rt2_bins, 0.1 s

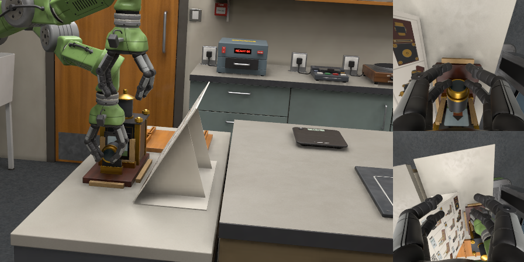R 542 -390 307, 0 0 -100, -99 14 0, 59, tips 18 -38 147, 18 37 147, -18 38 147, -18 -38 147. L 456 -210 89, 0 3 -100, -100 0 0, 24, tips 19 20 146, 18 -20 147, -18 -20 146, -18 20 147. Base. Camera 798 -1625 543, -7 97 -25, 99 8 6

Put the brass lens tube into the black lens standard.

0 128 128 128 128 128 128 134 128 128 128 128 128 128 128 128 128 128 128 128 128 123 132 128 128 128 205 128 128 128 128 128 128 128 128 128 128 128 128 128 128 128
